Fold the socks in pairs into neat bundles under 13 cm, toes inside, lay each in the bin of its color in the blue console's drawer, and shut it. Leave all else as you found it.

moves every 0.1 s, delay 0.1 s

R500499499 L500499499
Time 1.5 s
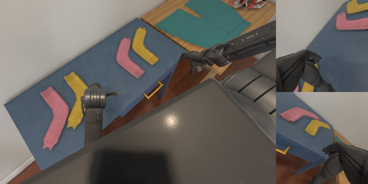C566 R563645350500600500451500587081t513490603i518589604m503590605r489590602l476588586e603537305 L453648309500600500549500413081t513510603i518411604m503410605r489410602l476412586e458626216 E471565

E510498
E535493
E567487
E592483
L499500499 E599482
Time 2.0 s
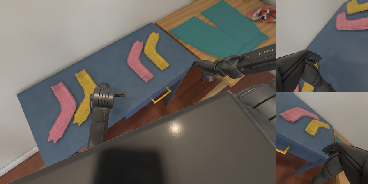C563 R587646333500600500471500596081t513490603i518589604m503590605r489590602l476588586e616538280 L470649316500600500529500404081t513510603i518411604m503410605r489410602l476412586e455626225 E483563

E583485
hold
hold
hold
hold
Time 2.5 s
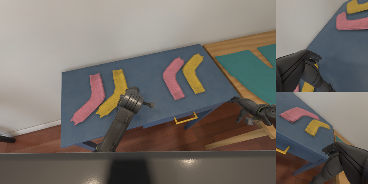C560 R612647302500600500500500600081t513490603i518589604m503590605r489590602l476588586e625539244 L496650320500600500500500400081t513510603i518411604m503410605r489410602l476412586e455627236 E500560

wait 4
R500499502501500499500
R504500507503501497500
R509500515506501495500e503514493
R514501524508502492500e504525489
R519503531510504490500e504534489
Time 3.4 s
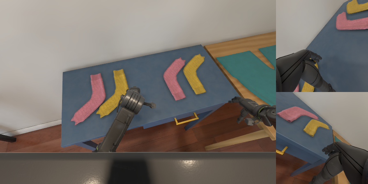C560 R614647305503600503501497600081t513490603i518589604m503590605r489590602l476588586e626542242 L496650320500600500500500400081t513510603i518411604m503410605r489410602l476412586e455627236 E500560

R523505537510505487500e503543490
R524507541509506485500
R523509544506507484500
R518514545502507485500
R509518545497506487500
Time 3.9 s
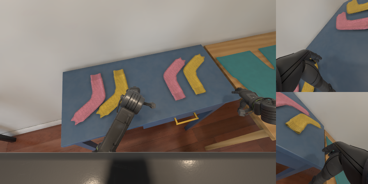C560 R623650321521597514506485599081t513490603i518589604m503590605r489590602l476588586e626561240 L496650320500600500500500400081t513510603i518411604m503410605r489410602l476412586e455627236 E500560

R496523546491502491500
R478525547487497495500e475566531
R459525549484491500500e468563539
R440521551482484505500e462557546
R423514553483476509500e457549552
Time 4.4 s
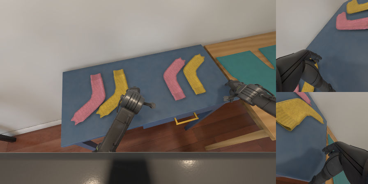C560 R622658336530595502506496600081t513490603i518589604m503590605r489590602l476588586e619582247 L496650320500600500500500400081t513510603i518411604m503410605r489410602l476412586e455627236 E500560

R410504553485469513500e454539555
R402494551489464515500e453529555
R398488547493462516500e452521553
R401481543498462515500e454513549
R409474537501464514500e459506543
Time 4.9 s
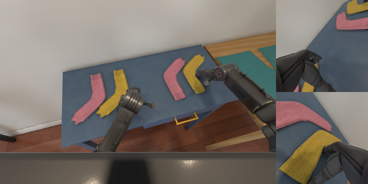C560 R585660358514599492463513592081t513490603i518589604m503590605r489590602l476588586e599598271 L496650320500600500500500400081t513510603i518411604m503410605r489410602l476412586e456627236 E500560

R422471528504468512500e465502536 L499499498
R437473520505474510500
R455478513504481508500
R472486508
hold
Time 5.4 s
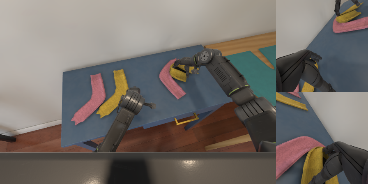C560 R558651368502600499431502572081t513490603i518589604m503590605r489590602l476588586e589598282 L496650319500600500500500400081t513510603i518411604m503410605r489410602l476412586e456627236 E500560

R494497501501498501500
hold
hold
hold
hold
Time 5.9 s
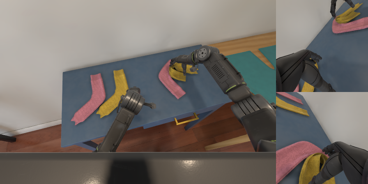C561 R556650369500600500429500570081t513490603i518589604m503590605r489590602l476588586e588598282 L496650319500600500500500400081t513510603i518411604m503410605r489410602l476412586e456627236 E500560

hold
R499499498
hold
hold
R499499498
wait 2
Rt500502501i500497501m500497500r500497500l500498501 L501499511500504500500t500498501i500502501m500503500r500503500l500502501e492500517
Rt500508501i500492501m500491500r500492500l500494503 L503499524500509500500t500492501i500508501m500508500r500508500l500506503e484500535
Rt500511501i500488501m500488500r500488500l500492504 L504499540500514500500t500489501i500512501m500512500r500512500l500508504e474496556
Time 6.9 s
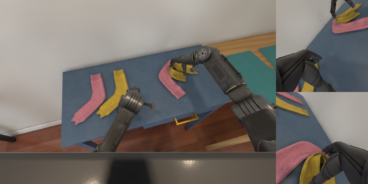C560 R556650369500600500429500570081t513491604i518587605m503588605r490588602l476586587e588598282 L497650321500600500498500400081t513509604i518412605m503412605r490412602l476414587e454627240 E500560

Rt500512500i500488500m500488500r500488500 L504500551500518499500t500488500i500512500m500512500r500512500e475492563
Rt500512500i500489500m500488500r500488500l501494503 L505499557500520499500t500488500i500511500m500512500r500512500l501506503e475485568
Rt500512500i500489500m500488500r500488500l501491502 L505498559501521499500t500488500i500511500m500512500r500512500l501509502e474478570
Rt500514500i500489500m500488500r500488500l500489502 L505497554501519499500t500486500i500512500m500512500r500512500l500514502e475474566
Rt500512500i500489500m500488500r500488500l500488500 L503498547501516499500t500488500i500511500m500512500r500512500l500513500e479473557
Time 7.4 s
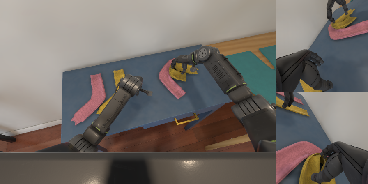C561 R556650368500600500429500570046t513510605i518568606m503568605r490568602l477573592e589598281 L499650340499600500474500403046t513490605i518432606m503431605r490431602l477427592e444622264 E500560

Rt500504500i500498500m500499500r500495500l499492499 L501498532500511499500t500496500i500502500m500501500r500506500l500508500e486480539
Rt501518496i500490498m500495499r500495500l500493498 Lt501481496i500510498m500505499r500505500l500506500
Rt500502500i500496500m500496500l500506499 Lt500498500i500504500m500504500l500503500
Rt500504499i500496499m500497499l500502500 Lt500496499i500504499m500503499l500503500
Rt502517494i500489497m500493498l500497500 Lt502483494i500511497m500507498l500501500
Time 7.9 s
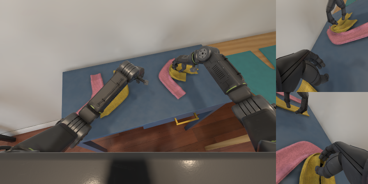C561 R556650368500600500429500570021t513524604i517557605m503559605r490558602l477565592e589598281 L500650351500600500462500407020t513475604i518443605m503441605r490442602l477439592e441617274 E500560

Rt500497500i500501500m500499500 Lt500503500i500499500m500501500
Rt499493502 Lt499507502
hold
hold
L498499498
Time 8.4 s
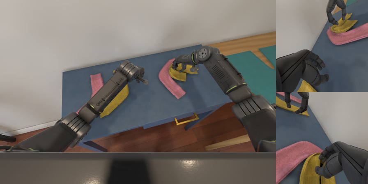C561 R556650368500600500429500570024t512521604i518558605m503557605r490558602l477560592e589598281 L500650351500600500462500407023t512478604i518443605m503443605r490442602l477440592e441617274 E500560

hold
hold
hold
hold
B500499502
B499496508
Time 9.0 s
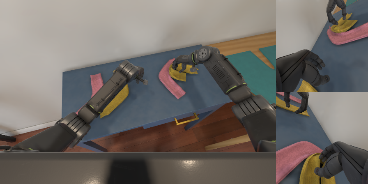C561 R556650368500600500429500570024t512521605i518558605m503557605r490558602l477560592e589598281 L500650351500600500462500407024t512479605i518443605m503443605r490442602l477440592e441617274 E500560

B499491518
B498485528
B498480537
B497476545
B497472553
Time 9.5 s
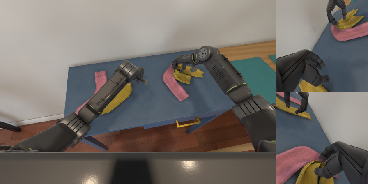C561 R556650368500600500429500570024t512521605i518558605m503557605r490558602l477560592e589598280 L500650351500600500462500407024t512479605i518443605m503443605r490442602l477440592e441617275 E500560

B497468561
B497465567
R500499499 B497462572
B496460576
B496458580
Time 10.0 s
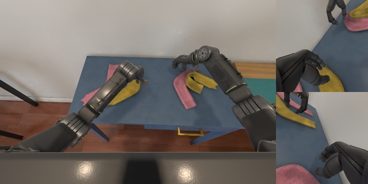C561 R556650368500600500429500570024t512521605i518558605m503557605r490558602l477560592e589598281 L500650351500600500462500407024t512479605i518443605m503443605r490442602l477440592e441617274 E500560

B497457583
B497456584
B497456584
B496456583
B497458581
